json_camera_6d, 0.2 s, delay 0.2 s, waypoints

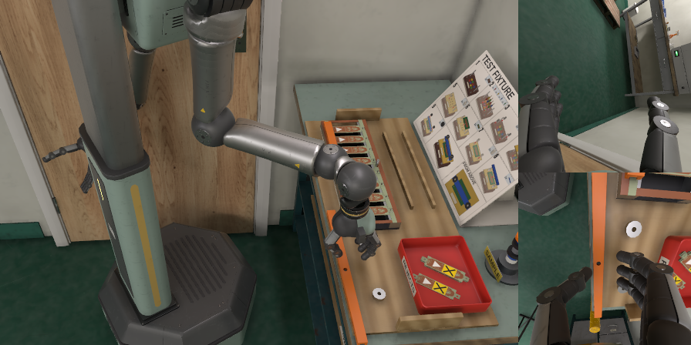R 211 177 1214, 7 68 73, 98 -20 9, 36, tips 0 -28 144, 23 26 147, 0 26 147, -23 26 147. L -598 1 1643, -66 75 -10, -61 -60 -52, 126, tips 0 76 145, 23 -74 147, 0 -74 147, -23 -74 147. Base. Camera 1845, 3 -70 -71
{"right": {"position": [0.211, 0.177, 1.214], "rotation": [-0.203, -0.703, 0.682, 0.977, -0.197, 0.088], "gripper": 0.036, "thumb": [0.000, -0.028, 0.144], "index": [0.023, 0.026, 0.147], "middle": [0.000, 0.026, 0.147], "ring": [-0.023, 0.026, 0.147]}, "left": {"position": [-0.598, 0.001, 1.643], "rotation": [0.448, 0.278, -0.849, -0.606, -0.604, -0.518], "gripper": 0.126, "thumb": [0.000, 0.076, 0.145], "index": [0.023, -0.074, 0.147], "middle": [0.000, -0.074, 0.147], "ring": [-0.023, -0.074, 0.147]}, "base": [0.000, 0.000, 0.000]}

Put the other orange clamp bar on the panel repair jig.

{"right": {"position": [0.205, 0.199, 1.219], "rotation": [-0.098, -0.706, 0.702, 0.992, -0.123, 0.016], "gripper": 0.037, "thumb": [0.000, -0.029, 0.144], "index": [0.023, 0.026, 0.147], "middle": [0.000, 0.025, 0.147], "ring": [-0.023, 0.025, 0.147]}, "left": {"position": [-0.598, 0.001, 1.643], "rotation": [0.448, 0.277, -0.850, -0.606, -0.604, -0.517], "gripper": 0.126, "thumb": [0.000, 0.076, 0.145], "index": [0.023, -0.074, 0.147], "middle": [0.000, -0.074, 0.147], "ring": [-0.023, -0.074, 0.147]}, "base": [0.000, 0.000, 0.000]}
